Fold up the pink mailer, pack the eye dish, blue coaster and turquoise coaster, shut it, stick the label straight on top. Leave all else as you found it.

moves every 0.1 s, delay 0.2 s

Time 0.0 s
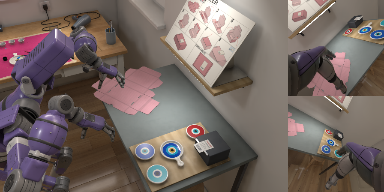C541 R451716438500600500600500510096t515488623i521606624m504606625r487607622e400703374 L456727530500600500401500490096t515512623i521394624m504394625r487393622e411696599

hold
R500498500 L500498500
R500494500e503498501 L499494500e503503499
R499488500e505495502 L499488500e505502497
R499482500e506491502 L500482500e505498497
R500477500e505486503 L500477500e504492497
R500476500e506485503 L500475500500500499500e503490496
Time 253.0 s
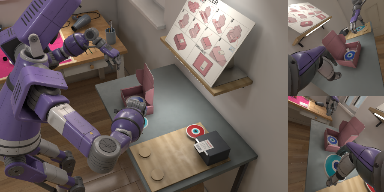C541 R487745490496600502519499598087t515494624i521596625m504597625r488594621e470686396 L457733577519598491413521544014t515474624i515433625m507457575r490460566e364724581

R484500554501499500500
R484501555
R486502553
R489502551500499499500
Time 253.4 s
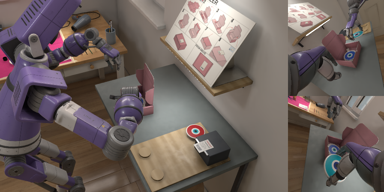C541 R480746512496600502517499599087t515494624i521596625m504597625r488594621e478693416 L457733577519598491413521544014t515474624i515433625m507457575r490460566e364724581

R498503547500498499500
R508506541500498500500
R516507534501498500500e502500534
R519508528501498500500e501498528
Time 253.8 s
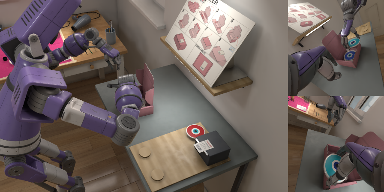C541 R478747532496600501515500599087t515494624i521596625m504597625r488594621e480698435 L457733577519598491413521544014t515474624i515433625m507457575r490460566e364724581

R514505516501498499500
R505502506
hold
R500499499
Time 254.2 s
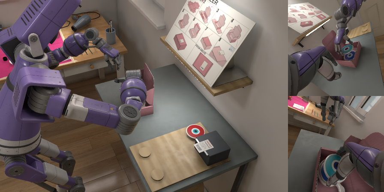C541 R484750542496600501512499599087t515494624i521596625m504597625r488594621e480697443 L457733577519598491413521544014t515474624i515433625m507457575r490460566e364724581

hold
hold
R500500500
hold
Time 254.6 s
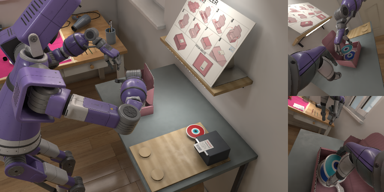C541 R484750542496600502512499599087t515494624i521596625m504597625r488594621e480697443 L457733577519598490413521544014t515474624i515433625m507457575r490460566e364724581

hold
R502511502
R503521504
R502527503
R501525502
R500520500
